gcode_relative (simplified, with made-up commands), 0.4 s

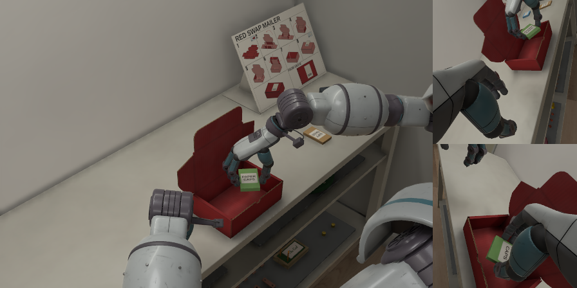R 692 -92 121, 0 -2 -100, 69 72 -1, 52, tips 21 21 153, 29 93 154, 6 94 155. L 637 222 146, 6 3 -100, -72 69 -3, 60, tips 21 -18 153, 30 -98 155, 6 -99 154. Base. Camera -90 835 1154, 56 -57 -60, -71 -70 0

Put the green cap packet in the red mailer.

T1 G91 G1 X14.6 Y5.9 Z-51.9 A0.1 B-0.4 C1.3 S37.0
T2 G91 G1 X0.0 Y0.0 Z0.0 A0.0 B0.0 C0.0 S61.2
